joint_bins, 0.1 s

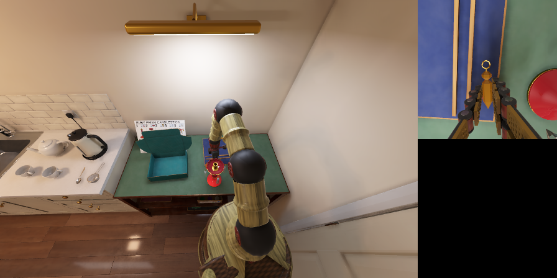R joints 11 46 24 90 -3 20 -87, 580 -108 57, -2 -1 -100, -98 18 2, 16. Torso joints 414. Base. Camera 51 159 1080, 58 -24 -78, -38 -93 0

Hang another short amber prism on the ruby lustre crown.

119 128 125 125 113 143 141 0 128 128 128 128
